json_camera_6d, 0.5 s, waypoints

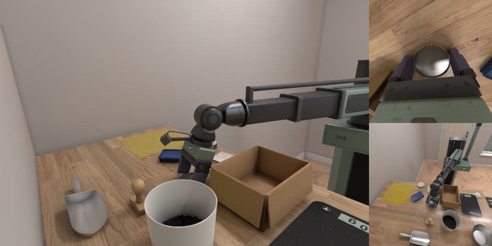R 15 157 586, -28 95 14, -40 -24 89, 80. Base. Camera 336, -4 -96 -28
{"arm": {"position": [0.015, 0.157, 0.586], "rotation": [-0.875, -0.192, -0.445, -0.396, -0.243, 0.885], "gripper": 0.080}, "base": [0.000, 0.000, 0.000]}

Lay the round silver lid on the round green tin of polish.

{"arm": {"position": [0.014, 0.120, 0.575], "rotation": [-0.875, -0.192, -0.444, -0.396, -0.243, 0.885], "gripper": 0.077}, "base": [0.000, 0.000, 0.000]}
